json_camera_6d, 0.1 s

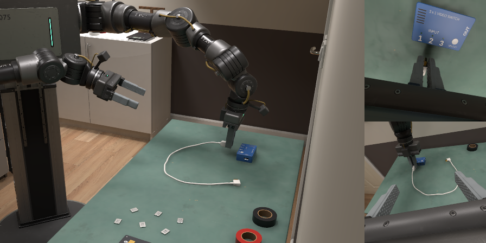R -132 -71 1211, 91 40 8, -9 38 -92, 108. L 153 70 1324, -14 90 41, -34 35 -87, 9. Camera 1426, 3 -92 -39
{"right": {"position": [-0.132, -0.071, 1.211], "rotation": [0.396, -0.835, -0.382, -0.088, 0.379, -0.921], "gripper": 0.108}, "left": {"position": [0.153, 0.070, 1.324], "rotation": [0.932, 0.257, -0.254, -0.335, 0.352, -0.874], "gripper": 0.009}}

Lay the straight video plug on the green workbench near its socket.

{"right": {"position": [-0.136, -0.077, 1.209], "rotation": [0.398, -0.835, -0.381, -0.087, 0.380, -0.921], "gripper": 0.110}, "left": {"position": [0.153, 0.084, 1.330], "rotation": [0.934, 0.250, -0.257, -0.335, 0.353, -0.874], "gripper": 0.000}}
